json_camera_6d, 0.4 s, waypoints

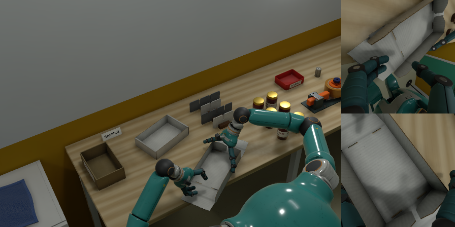R 213 200 1909, -38 82 43, -49 -57 66, 126, tips 0 -103 125, 12 102 129, -12 105 127. L 116 293 1753, 58 38 72, 65 -75 -14, 51, tips 0 38 146, 12 -27 145, -12 -33 146. Camera 1444, -6 -75 -65
{"right": {"position": [0.213, 0.200, 1.909], "rotation": [-0.786, -0.041, -0.617, -0.487, -0.574, 0.658], "gripper": 0.126, "thumb": [0.000, -0.103, 0.125], "index": [0.012, 0.102, 0.129], "middle": [-0.012, 0.105, 0.127]}, "left": {"position": [0.116, 0.293, 1.753], "rotation": [-0.484, -0.547, 0.683, 0.651, -0.747, -0.136], "gripper": 0.051, "thumb": [0.000, 0.038, 0.146], "index": [0.012, -0.027, 0.145], "middle": [-0.012, -0.033, 0.146]}}

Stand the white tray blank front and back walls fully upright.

{"right": {"position": [0.217, 0.204, 1.914], "rotation": [-0.801, -0.057, -0.596, -0.468, -0.560, 0.683], "gripper": 0.126, "thumb": [0.000, -0.101, 0.127], "index": [0.012, 0.102, 0.129], "middle": [-0.012, 0.098, 0.131]}, "left": {"position": [0.101, 0.271, 1.804], "rotation": [-0.480, -0.541, 0.691, 0.651, -0.747, -0.132], "gripper": 0.058, "thumb": [0.000, 0.038, 0.146], "index": [0.012, -0.036, 0.146], "middle": [-0.012, -0.037, 0.146]}}
